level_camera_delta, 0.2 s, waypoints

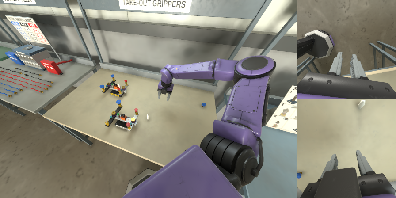R 111 532 489, -1 100 0, -94 -1 34, 54. L -522 448 -32, 0 100 0, -72 0 70, 26. Base. Head -30 48. Camera 669, 0 75 66, 100 0 0

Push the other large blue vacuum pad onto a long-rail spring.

R568511505500500499500 L500500500 B500500500
